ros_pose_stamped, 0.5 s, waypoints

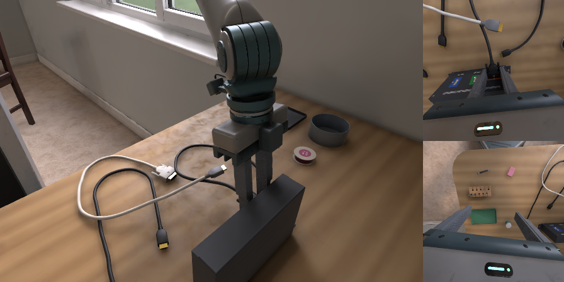R 665 8 1000, 0 0 -100, 0 100 0, 128. L 726 497 853, 17 3 -99, -20 98 0, 38. Camera 961 245 1230, -67 45 -59, 55 83 1
right_pose: {position: {x: 0.6649, y: 0.0080, z: 0.9998}, orientation: {x: -0.001, y: -1.000, z: 0.001, w: 0.001}}
right_gripper: {position: 0.1280}
left_pose: {position: {x: 0.7257, y: 0.4974, z: 0.8525}, orientation: {x: -0.100, y: 0.991, z: 0.007, w: 0.086}}
left_gripper: {position: 0.0378}

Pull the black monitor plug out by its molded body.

right_pose: {position: {x: 0.6652, y: 0.0083, z: 0.9997}, orientation: {x: -0.001, y: -1.000, z: 0.000, w: 0.001}}
left_pose: {position: {x: 0.7135, y: 0.4952, z: 0.8524}, orientation: {x: -0.100, y: 0.991, z: 0.007, w: 0.087}}
left_gripper: {position: 0.0189}
